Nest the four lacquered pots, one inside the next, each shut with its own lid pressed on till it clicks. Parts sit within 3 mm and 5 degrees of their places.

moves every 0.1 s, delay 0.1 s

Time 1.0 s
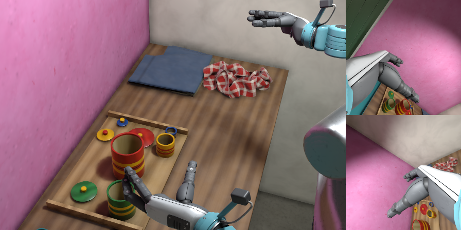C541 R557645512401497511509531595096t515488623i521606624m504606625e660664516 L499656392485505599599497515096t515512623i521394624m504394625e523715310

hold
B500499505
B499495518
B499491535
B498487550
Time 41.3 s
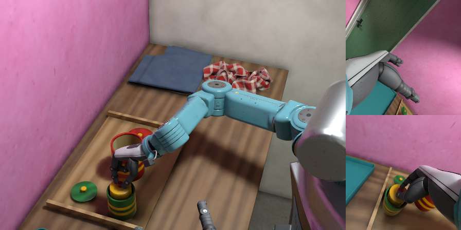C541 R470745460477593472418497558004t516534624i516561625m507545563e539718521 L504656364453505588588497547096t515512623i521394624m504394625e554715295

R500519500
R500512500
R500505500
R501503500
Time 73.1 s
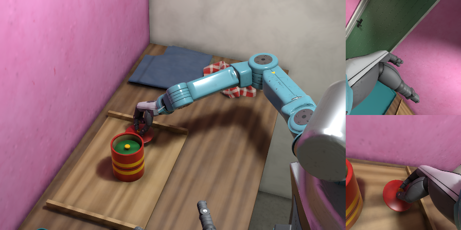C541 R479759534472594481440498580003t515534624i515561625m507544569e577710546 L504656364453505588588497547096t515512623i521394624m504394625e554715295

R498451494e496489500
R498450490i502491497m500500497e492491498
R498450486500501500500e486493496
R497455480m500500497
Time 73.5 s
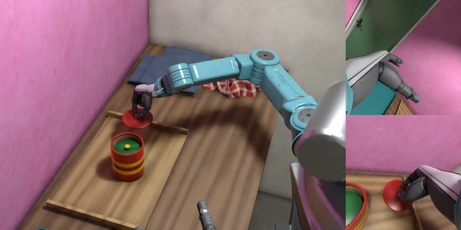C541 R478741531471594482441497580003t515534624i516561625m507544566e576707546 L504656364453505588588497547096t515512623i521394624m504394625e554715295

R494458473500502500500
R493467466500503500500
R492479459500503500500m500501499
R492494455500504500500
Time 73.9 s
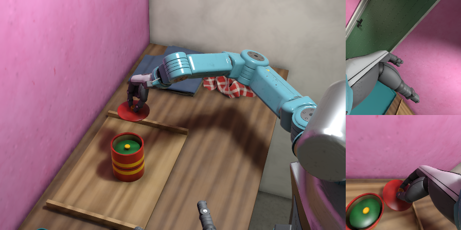C541 R476725518471594483444498582003t515534624i516561625m507544564e566705543 L504656364453505588588497547096t515512623i521394624m504394625e554715295

R491508454500504500500
R493518460500503500500
R495523471500502500500
R497519484500502500500
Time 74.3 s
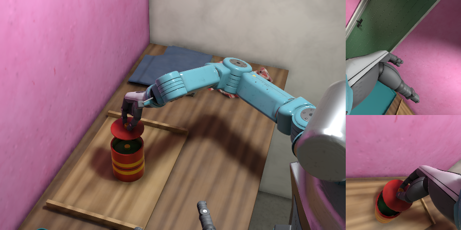C541 R473728501470594484448497585003t515534624i516561625m507545563e552707535 L504656364453505588588497547096t515512623i521394624m504394625e554715295

R499511493
R500504498
hold
hold
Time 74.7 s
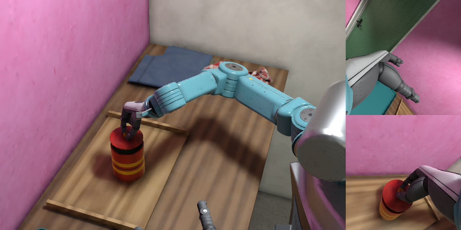C541 R472733498469594485449497586003t515534624i516561625m507545563e550709533 L504656364453505588588497547096t515512623i521394624m504394625e554715295

R499508501
R499514501e503501502
R500514501
R500510501
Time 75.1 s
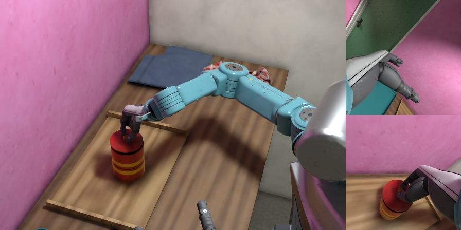C541 R472737498469594485449497586003t515534624i516561625m507545563e550710533 L504656364453505588588497547096t515512623i521394624m504394625e554715295

R501510501
R501511500
R501515500
R500518500
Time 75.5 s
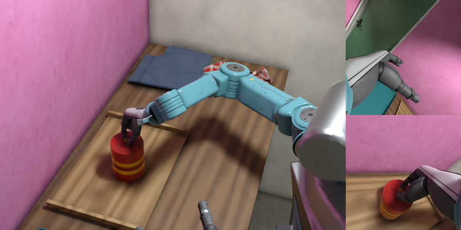C541 R472739498468594484449497586003t516535624i516562625m507545563e551711534 L505656364453505588588497547096t515512623i521394624m504394625e554715295

R500519501
R499517501
R498512501
R498506501
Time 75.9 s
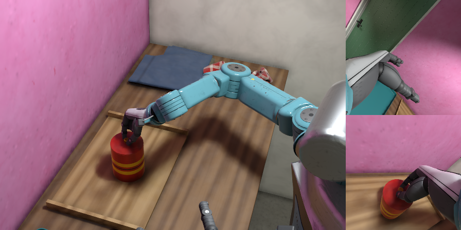C541 R473739498468593484449497586003t517536623i516563625m507545563e552711534 L505656364453505588588497547096t515512623i521394624m504394625e554715295

R498501501
R498497500
R499497500
Rt501510497i501492498
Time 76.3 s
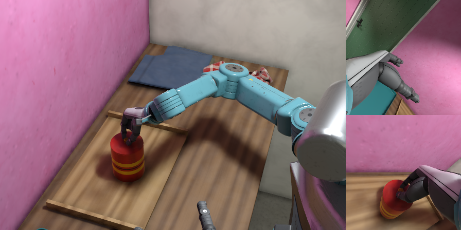C541 R472739498470594484449498586003t515534624i516562625m507545563e551711534 L504656364453505588588497547096t515512623i521394624m504394625e554715295

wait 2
Rt501505499i500496499
Rt500499500i500500499
Ri500501500
Rt500499500i500502500
Rt500498500i500502500
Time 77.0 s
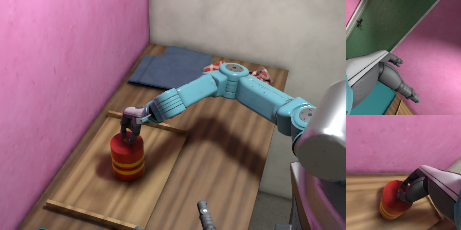C541 R472738498469594485449497586006t515533624i516563625m507545563e551711534 L504656364453505588588497547096t515512623i521394624m504394625e554715295

Rt500497500i500503500
Ri500501500
Rt501497500m500499504
R500497500t500497500i499501500m500498507
R500492500m500498507
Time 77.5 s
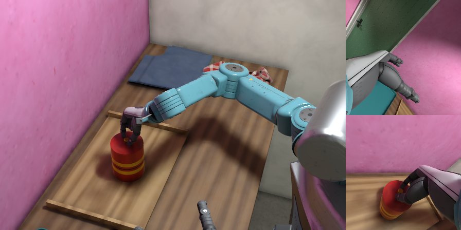C541 R472738498469594485449497586010t515529624i516565625m507544565e551711534 L504656364453505588588497547096t515512623i521394624m504394625e554715295

R501482500m499500505
R503471499m499501504
R506462498m500501503
R510460497e496481497
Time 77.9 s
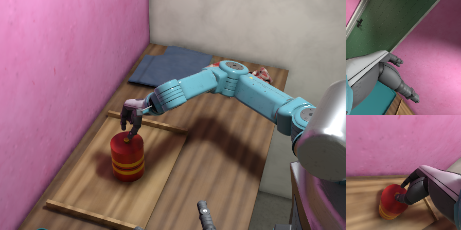C541 R473729498469594485449497586012t515527624i515567625m506543572e550708533 L504656364453505588588497547096t515512623i521394624m504394625e554715295

R513463497m500500502
R514471497
R512482498e502488501
R507491499e503490502
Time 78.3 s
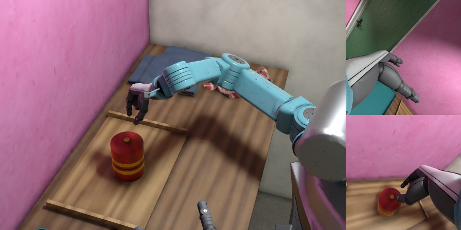C541 R478714497469594485449497586012t515527624i515566625m506543574e549702532 L504656364453505588588497547096t515512623i521394624m504394625e554715295

Re502494501
hold
hold
R500500500
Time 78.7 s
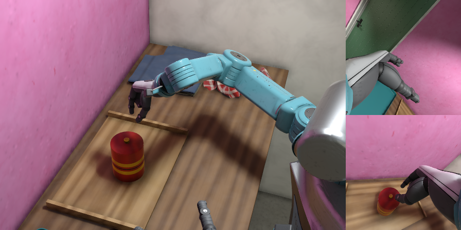C541 R479713497469594485449497586012t515527624i515566625m506543574e550699533 L504656364453505588588497547096t515512623i521394624m504394625e554715295

hold
hold
hold
hold
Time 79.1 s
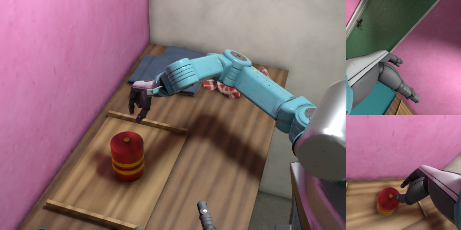C541 R479713497469594485449497586012t515527624i515566625m506543574e550699533 L504656364453505588588497547096t515512623i521394624m504394625e554715295

hold
hold
hold
hold
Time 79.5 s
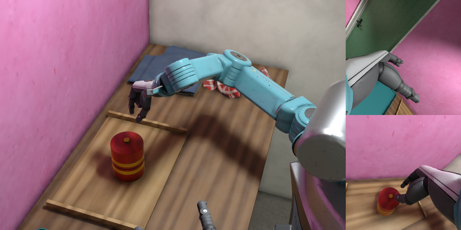C541 R479713497469594485449497586012t515527624i515566625m506543574e550699533 L504656364453505588588497547096t515512623i521394624m504394625e554715295

done
